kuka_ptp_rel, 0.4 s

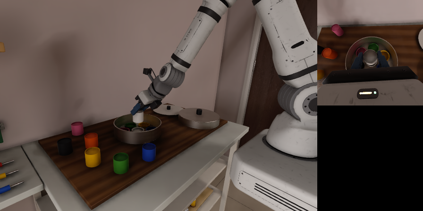R joints -35 24 128 -127 21 -32, 544 257 114, 68 13 -72, 17 -99 -1, 43. Torso joints 463. Camera -18 667 357, 70 -65 -30, -67 -74 4

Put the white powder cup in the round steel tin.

PTP_REL {A1 0.10, A2 4.81, A3 0.36, A4 -9.21, A5 3.56, A6 9.89}
GRIP(32.9)
